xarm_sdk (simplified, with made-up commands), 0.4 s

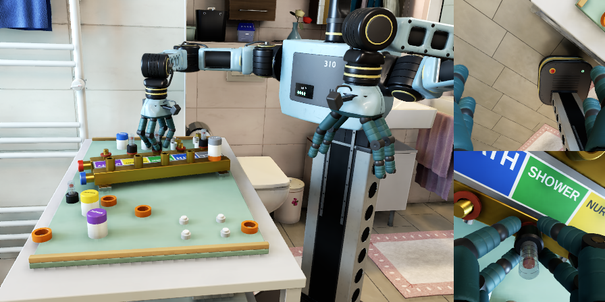R 472 -291 88, 0 0 -100, 99 11 0, 14, tips 19 -15 131, 19 15 131, -19 15 131, -19 -15 131. L 472 310 207, 0 0 -100, 0 -100 0, 112, tips 19 66 131, 19 -66 131, -19 -66 131, -19 66 131. Base. Camera 1105 635 432, -67 -68 -31, -72 69 4
right.set_servo_cartesian([471.9, -290.6, 87.6, 179.9, 0.2, 96.1])
right.set_gripper_position(108)
right.move_thumb(18.9, -15.4, 130.6)
right.move_index(18.6, 15.0, 131.0)
right.move_middle(-18.6, 15.2, 131.0)
right.move_ring(-18.6, -15.3, 130.7)
left.set_servo_cartesian([472.0, 309.8, 207.2, 180.0, -0.1, 0.1])
left.set_gripper_position(850)
left.move_thumb(18.6, 66.1, 131.0)
left.move_index(18.6, -66.1, 131.1)
left.move_middle(-18.6, -66.1, 131.1)
left.move_ring(-18.6, 66.1, 131.0)
base.move(0.0, 0.0, 0.0)

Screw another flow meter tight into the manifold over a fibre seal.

right.set_servo_cartesian([472.0, -290.3, 88.1, 179.9, 0.1, 119.1])
right.set_gripper_position(114)
right.move_thumb(18.6, -15.6, 130.9)
right.move_index(18.6, 15.1, 131.0)
right.move_middle(-18.6, 15.6, 131.3)
right.move_ring(-18.6, -15.2, 131.0)
left.set_servo_cartesian([472.0, 309.8, 207.3, 179.9, -0.1, 0.1])
base.move(0.0, 0.2, 0.0)
